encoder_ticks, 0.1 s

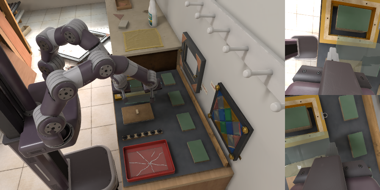R joints -15 36 33 67 45 29 -104, 571 32 88, 26 43 -86, 96 -18 20, 0. L joints -33 20 37 92 -29 44 137, 390 64 83, 6 36 -93, 99 -17 0, 0. Torso joints 635. Base. Camera 302 -790 923, 16 69 -71, 96 -28 -5
1874,2455,2427,2806,2565,2380,860,0,1669,2273,2473,3089,1718,2551,3603,0,635,0,0,2048

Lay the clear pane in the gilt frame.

1875,2452,2429,2811,2566,2391,859,0,1668,2271,2473,3086,1710,2546,3610,0,635,-4,50,2066
